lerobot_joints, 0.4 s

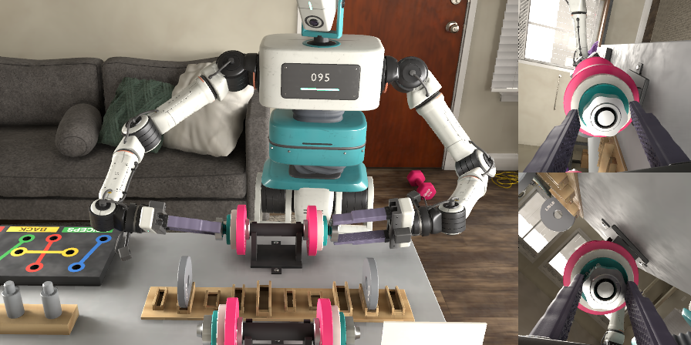R joints 46 51 -55 58 -30 91 37, 473 -232 79, -8 99 -14, -78 -15 -60, 53. L joints 22 39 -32 93 -56 59 -152, 454 51 80, 9 -99 -12, -36 8 -93, 65. Torso joints 312. Base. Camera 1555 -27 752, -90 -8 -43, -9 100 0
{"right_j1.pos": 45.7, "right_j2.pos": 51.3, "right_j3.pos": -54.8, "right_j4.pos": 57.8, "right_j5.pos": -30.0, "right_j6.pos": 91.3, "right_j7.pos": 37.1, "right_grip.pos": 42, "left_j1.pos": 21.6, "left_j2.pos": 38.9, "left_j3.pos": -32.0, "left_j4.pos": 93.1, "left_j5.pos": -55.8, "left_j6.pos": 59.1, "left_j7.pos": -152.3, "left_grip.pos": 51, "t1.pos": 312.1, "forward.pos": 0.0, "left.pos": 0.0, "turn_left.pos": 0.0}

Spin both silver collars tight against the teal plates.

{"right_j1.pos": 43.8, "right_j2.pos": 51.0, "right_j3.pos": -51.1, "right_j4.pos": 58.7, "right_j5.pos": -32.3, "right_j6.pos": 91.3, "right_j7.pos": 19.5, "right_grip.pos": 51, "left_j1.pos": 24.0, "left_j2.pos": 41.1, "left_j3.pos": -35.6, "left_j4.pos": 93.4, "left_j5.pos": -53.8, "left_j6.pos": 57.5, "left_j7.pos": -134.1, "left_grip.pos": 51, "t1.pos": 312.1, "forward.pos": -0.1, "left.pos": 0.1, "turn_left.pos": 0.0}
